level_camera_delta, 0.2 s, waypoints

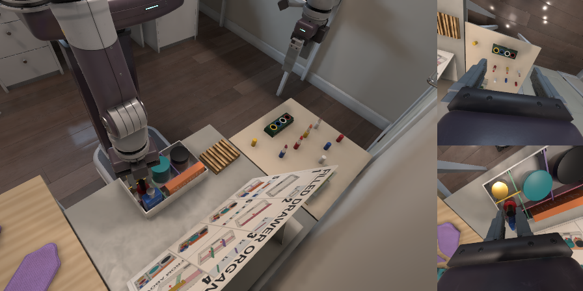R -127 553 305, 0 100 0, 89 0 45, 26. L 279 398 645, 1 100 0, 65 -1 76, 94. Base. Camera 645, 9 79 61, 99 -12 0

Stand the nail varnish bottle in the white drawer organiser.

R493456508500500500510 L500500500500500500500 B500500500
